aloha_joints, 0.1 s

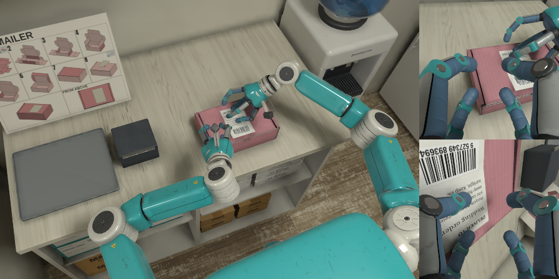R joints 68 43 -47 71 108 -68 -7, 594 -120 959, 11 74 -67, 76 37 54, 55, tips 0 -34 123, 33 0 123, 0 34 123, -34 0 123. L joints 69 24 -55 121 13 -92 -151, 496 -16 1034, 86 -31 -40, 8 -70 71, 41, tips 0 27 123, 26 0 123, 0 -27 123, -26 0 123. Torso joints 392. Base. Camera 1 238 1901, 47 -23 -85, -40 -92 2
[1.205, 0.421, -0.964, 2.104, 0.231, -1.604, -2.643, 0.32, 0.000, 0.027, 0.123, 0.026, 0.000, 0.123, 0.000, -0.027, 0.123, -0.026, 0.000, 0.123, 1.185, 0.756, -0.813, 1.240, 1.877, -1.180, -0.114, 0.43, 0.000, -0.034, 0.123, 0.033, 0.000, 0.123, 0.000, 0.034, 0.123, -0.034, 0.000, 0.123, 0.392, 0.000, 0.000, 0.000]

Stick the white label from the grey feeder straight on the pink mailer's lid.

[1.216, 0.489, -0.951, 2.132, 0.281, -1.582, -2.636, 0.32, 0.000, 0.027, 0.123, 0.026, 0.000, 0.124, 0.000, -0.028, 0.123, -0.027, 0.000, 0.123, 1.178, 0.753, -0.816, 1.234, 1.872, -1.177, -0.126, 0.49, 0.000, -0.041, 0.125, 0.034, 0.000, 0.123, 0.000, 0.034, 0.123, -0.034, 0.000, 0.123, 0.391, 0.000, 0.000, 0.000]
